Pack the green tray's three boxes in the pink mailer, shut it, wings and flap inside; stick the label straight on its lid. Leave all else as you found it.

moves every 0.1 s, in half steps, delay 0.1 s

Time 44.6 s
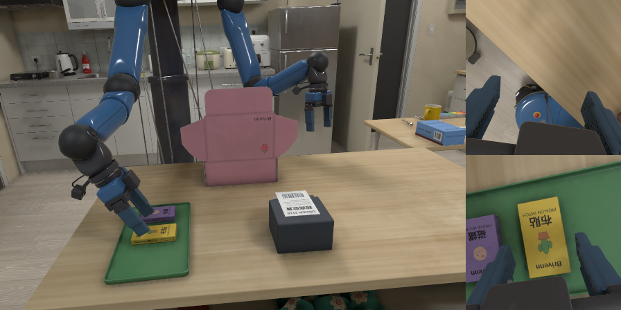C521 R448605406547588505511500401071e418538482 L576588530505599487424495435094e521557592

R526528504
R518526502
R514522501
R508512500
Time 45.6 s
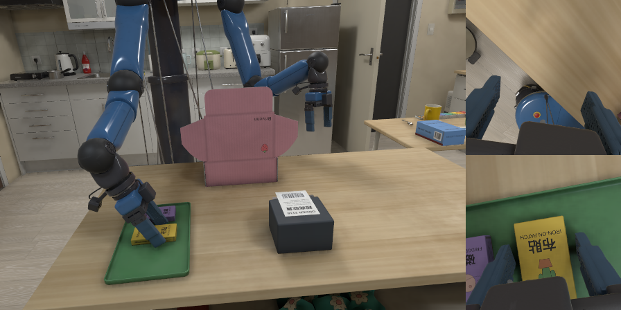C521 R455612407547588506513500401070e422536480 L576588531505599487424495435094e521557592

hold
hold
hold
hold
R500484500500500500490
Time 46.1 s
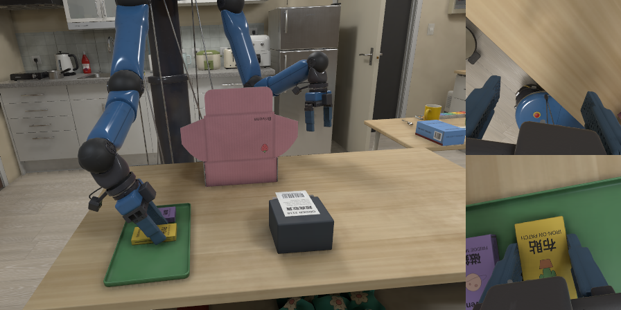C521 R455612407547588506513500401053e422536480 L576588531505599487424495435094e521557592

R500464502500502500500
R494450517502508502500
R489446539501516504500
R485458560502524509500
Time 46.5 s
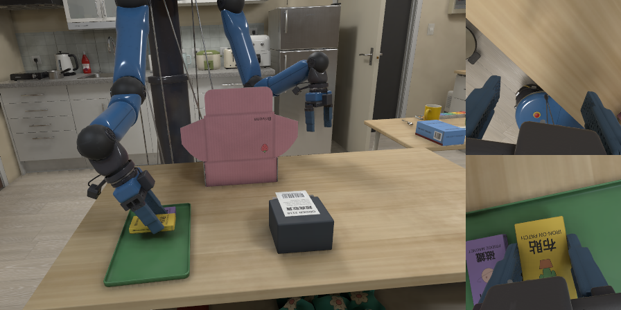C521 R454604410546589504508500400053e422541485 L576588530505599487424495435094e521557592

R481476576504530511500
R479484579504534511500
R479486579504534511500
R478486581504534511500
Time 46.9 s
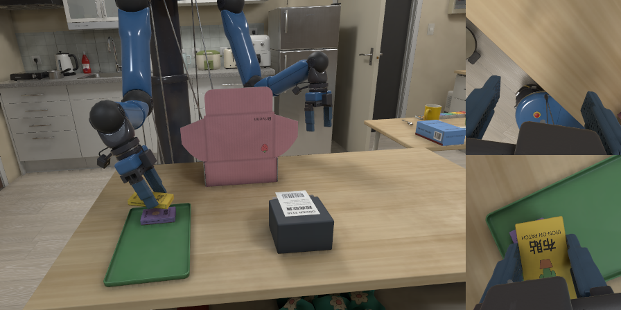C521 R450598425538592495484501401051e421554505 L576588531505599487424495435094e521557592

R478486581504534511500
R478486581504532511500
R476486581504532511500
R476486581502534511500
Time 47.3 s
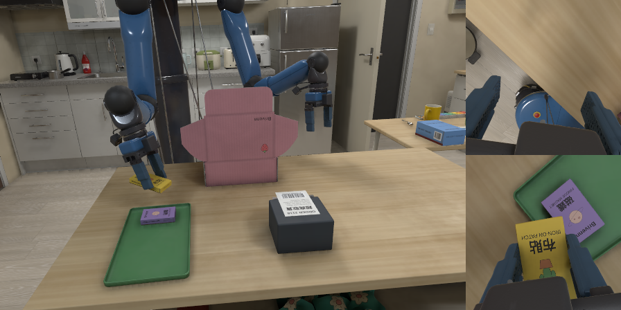C521 R445595443528595488460500408051e420561524 L576588530505599487424495435094e521557592

R478486581504534511500
R478484581504534511500
R478484581503534513500
R488484581502534511500
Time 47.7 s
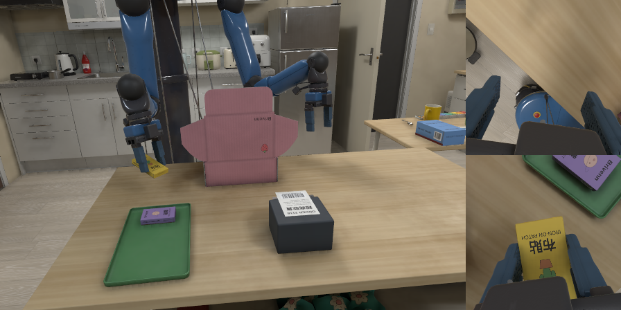C521 R440591461516597483437497422051e418563542 L576588530505599487424495435094e521557592

R505482581498534508500
R528480578494534507500
R550480572493532505500
R568482562490528500500
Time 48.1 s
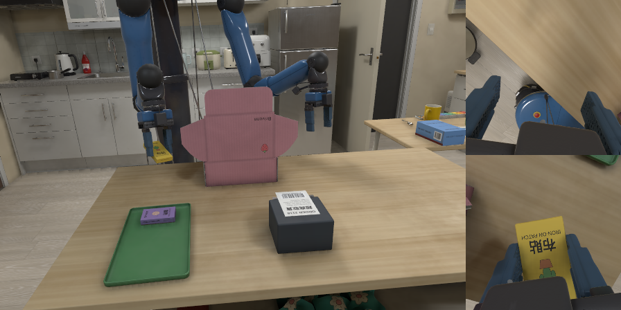C521 R443587479504597478420490441051e413562558 L576588531505599487424495435094e521557592

R583484551488526497500
R592492537487528495500
R599498526486528491500
R603506514487528487500
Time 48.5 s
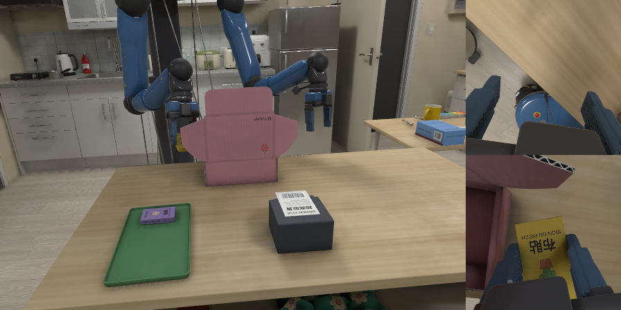C521 R464584490500594465407487464051e405562554 L576588530505599487424495435094e521557592

R603512504487528485500
R603516496487526483500
R598516493487524483500
R577512494491520486500
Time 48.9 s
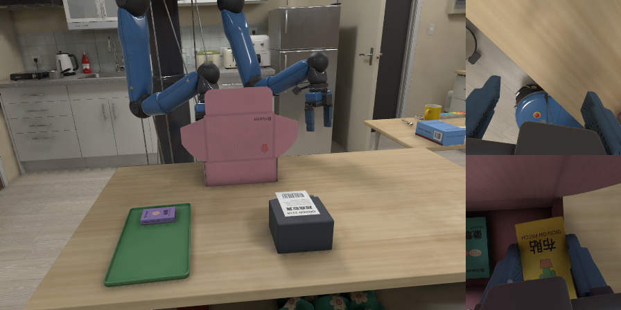C521 R483587490502590457402494483051e412563547 L576588530505599487424495435094e521557592

R554508496494514490500
R527504498497506495500
R508502500498502498500
hold
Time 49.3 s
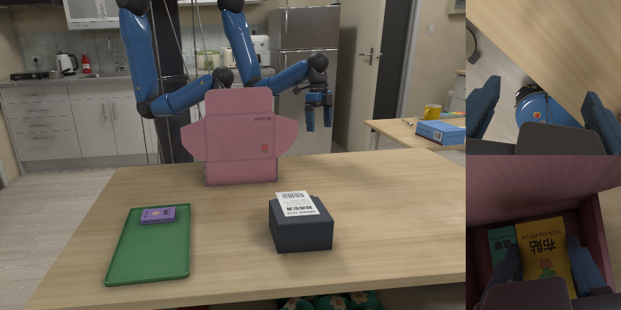C521 R493588489503588453400500492051e420563544 L576588530505599487424495435094e521557592

hold
R499518496
R499542494
R500564492500498500500
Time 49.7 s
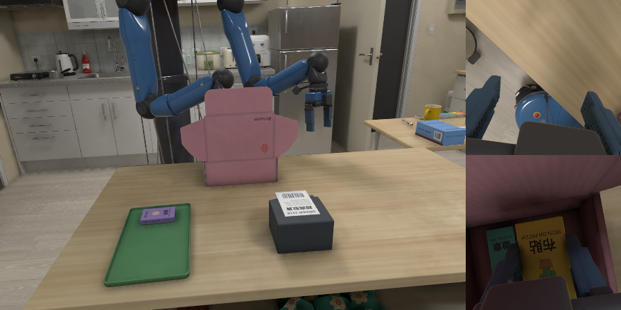C521 R492593489503588453400500492051e419563544 L576588530505599487424495435094e521557592

R498578489
R498570491
R499554496
R500540498
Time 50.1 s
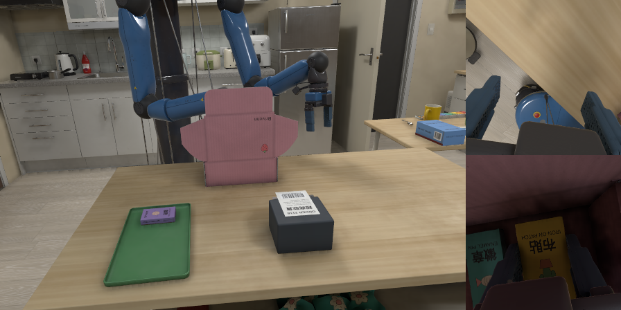C521 R492607487504588453400500492051e417563545 L576588530505599487424495435094e521557592

R500530498502500500513
R500516498
hold
hold
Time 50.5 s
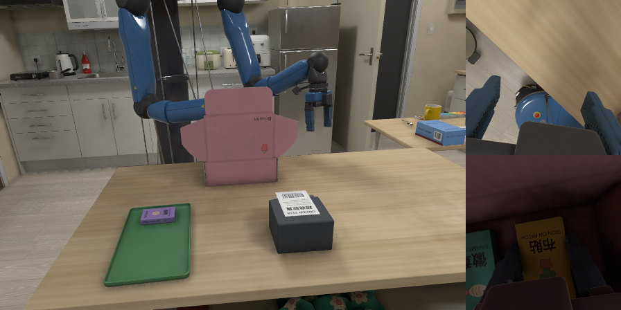C521 R492612486503588453400499492052e417563545 L576588530505599487424495435094e521557592

hold
hold
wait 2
R499480504
R499456506
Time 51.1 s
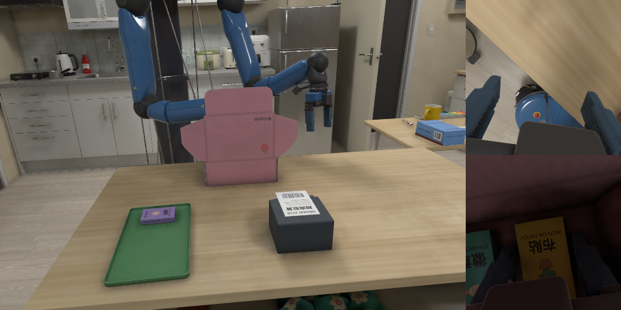C521 R492612486503589454400499491064e417563545 L576588530505599487424495435094e521557592

R500432510
R497416514500498500500
R482414517504492501500
R466422517509486504507
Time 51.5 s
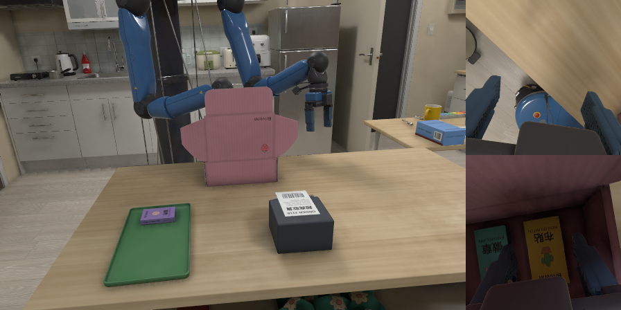C521 R492596489505589454401500490064e417563545 L576588530505599487424495435094e521557592

R446450515513480507500
R430478509517474508500
R422490501519468508500
R419490495517468508500
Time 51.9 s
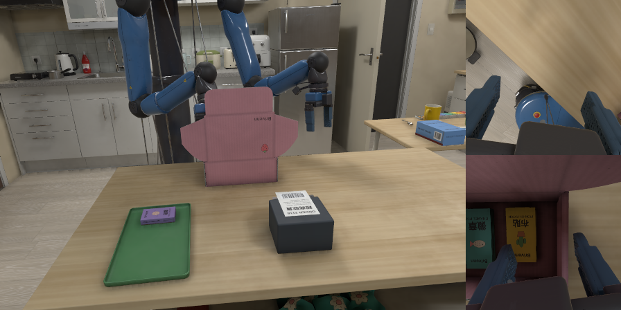C521 R479586491508593465404497473071e412563548 L576588530505599487424495435094e521557592

R418490484512466509500
R418488472507466508500
R419488460503464507500
R420490452499464506500
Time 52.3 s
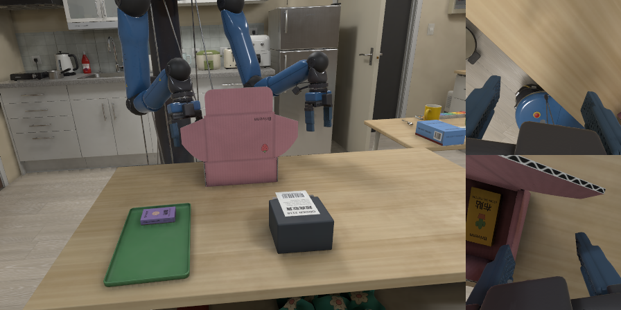C521 R461584487511596475415496448071e407562555 L576588530505599487424495435094e521557592

R428494443497464503500
R440498440498464502500
R455504437498464500500
R468510433497464497500
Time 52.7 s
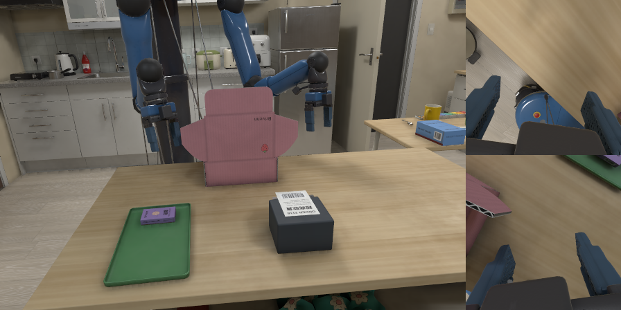C521 R446583474517596478433495426071e413562556 L576588531505599487424495435094e521557592

R480518432497466495500
R488522434500466492500
R494524433500464490500
R496524434498466489500
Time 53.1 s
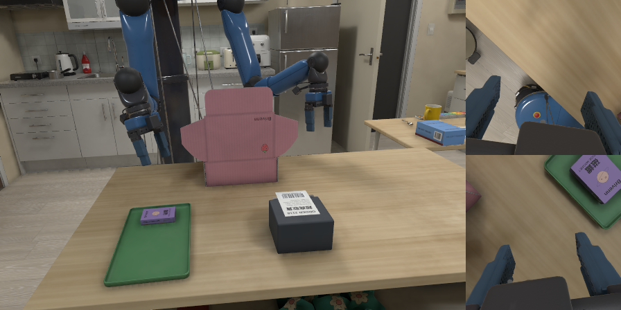C521 R442587460527595484455497411071e418563544 L576588530505599487424495435094e521557592

R496524434498466489500
R496524436500466492500
R496524436500466492500
R496524436500466490500
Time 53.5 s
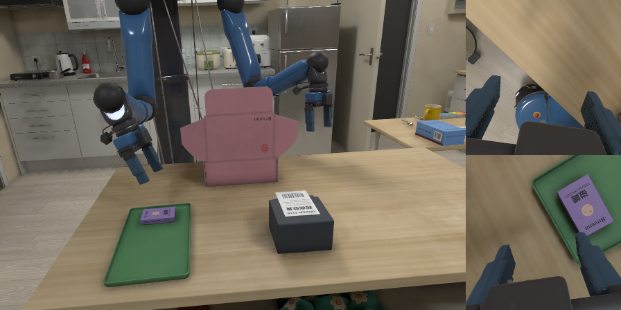C521 R442593445538592492481500402071e418562528 L576588530505599487424495435094e521557592

R496522436500466490500
R494520441498468489500
R496516454498474491500
R497512469499482496500
